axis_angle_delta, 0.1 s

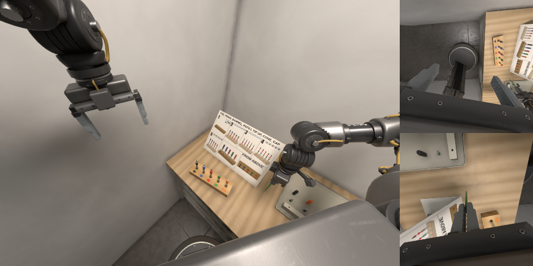R 302 -412 193, 0 0 -100, -64 77 0, 4. L 431 119 542, -8 -2 -100, 25 -97 0, 110. Base. Camera 129 -20 788, 67 -17 -72, -24 -97 0

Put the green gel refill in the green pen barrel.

right position: 3.4 4.7 1.3; rotation: 0.06 -0.01 1.00 8.0; gripper: 0.0
left position: -0.1 0.0 0.0; rotation: -0.99 -0.10 0.11 0.1
base: 0.0 0.0 0.0
